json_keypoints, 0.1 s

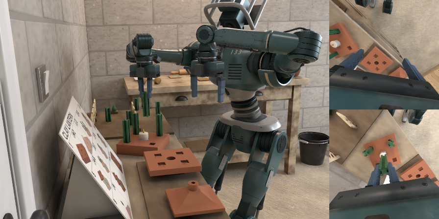R 465 -114 222, 0 -1 -100, -47 88 -1, 22. L 404 159 246, 0 0 -100, 0 100 0, 110. Base. Camera 1225 907 479, -62 -74 -24, -76 65 -3
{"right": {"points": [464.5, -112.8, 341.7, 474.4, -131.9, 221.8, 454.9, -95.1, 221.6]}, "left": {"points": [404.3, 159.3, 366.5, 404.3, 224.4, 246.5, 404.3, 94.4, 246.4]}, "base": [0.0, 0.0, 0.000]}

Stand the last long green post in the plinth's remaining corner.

{"right": {"points": [485.7, -68.7, 316.7, 495.0, -83.5, 196.7, 476.3, -53.1, 196.8]}, "left": {"points": [404.5, 159.5, 366.2, 404.5, 224.4, 246.2, 404.5, 94.4, 246.3]}, "base": [-0.1, -0.1, 0.000]}
